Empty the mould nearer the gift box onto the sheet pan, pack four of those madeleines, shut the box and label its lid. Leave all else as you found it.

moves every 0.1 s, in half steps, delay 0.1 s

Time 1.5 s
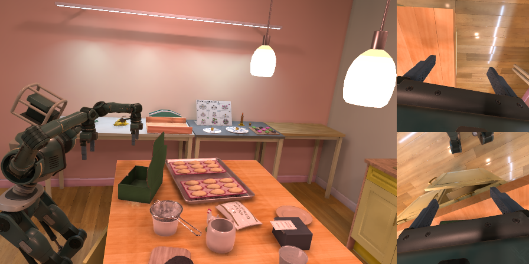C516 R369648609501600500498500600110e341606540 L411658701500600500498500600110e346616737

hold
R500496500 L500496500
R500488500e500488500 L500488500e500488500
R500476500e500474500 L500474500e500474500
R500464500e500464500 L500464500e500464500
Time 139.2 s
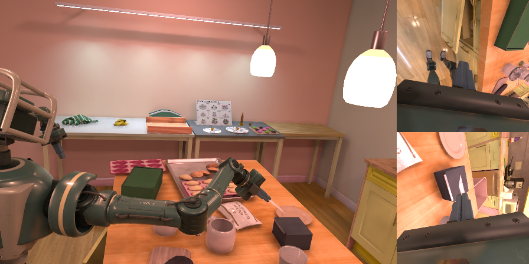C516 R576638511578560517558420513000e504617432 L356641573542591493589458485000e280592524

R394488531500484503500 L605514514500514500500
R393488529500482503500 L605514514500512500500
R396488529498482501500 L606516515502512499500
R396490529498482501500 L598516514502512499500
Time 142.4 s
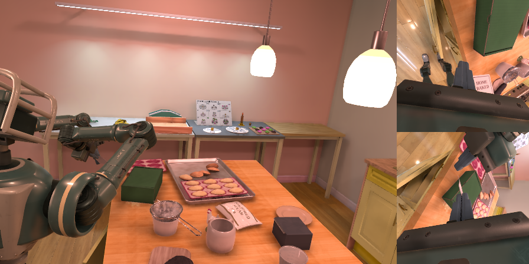C516 R397628556525565572521424561000e457582502 L393646578540591486586458471000e317597534

hold
hold
L498500501
hold
L498500501
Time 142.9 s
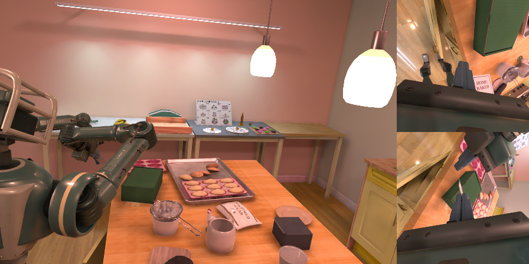C516 R397627556525564572521424561000e457582502 L393646578540591486586458471000e317597534

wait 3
B501501500
B503505500
B506509500
B509514500
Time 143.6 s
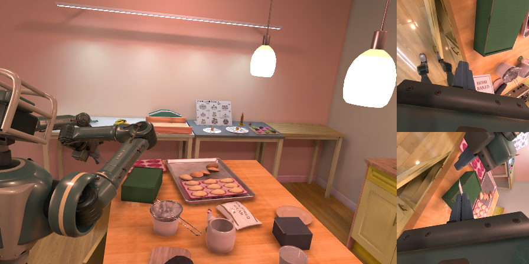C516 R397627557525564572521423561000e456582502 L393646579540591486586458471000e316597535

B512519500
B515523500
B518526500
B520530500
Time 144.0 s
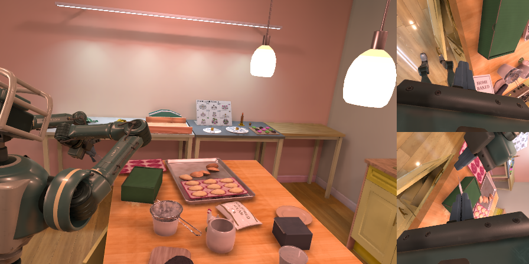C516 R390627563525564572521423561000e450582509 L386646585540591486586458471000e309597541

B521532499
B522534499
B523536500
B524537500
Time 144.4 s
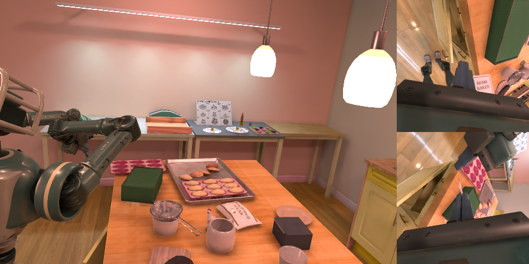C516 R378627575525564572521424561000e438582520 L374646597540591486586458471000e297597553

B524536500
B524536500
B523535500
B522533500
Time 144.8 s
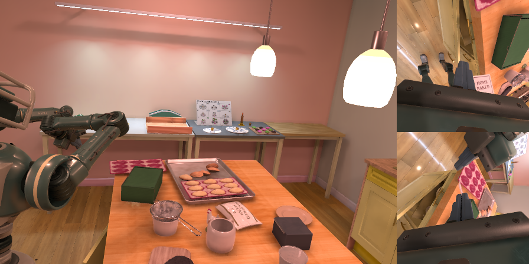C516 R364628588525564572521424561000e423582533 L360646610540591486586458471000e283597566

B520530500
B518528500
B516524500
B513520500
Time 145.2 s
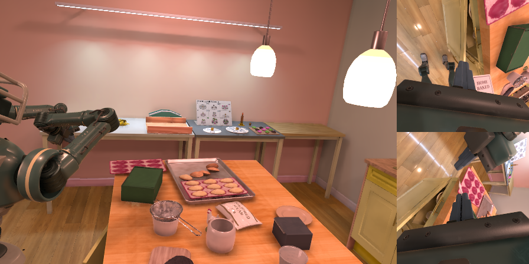C516 R352628600525564572521424561000e411582545 L348646621540591486586458471000e271597577

B510516500
B508512499
B505507499
hold
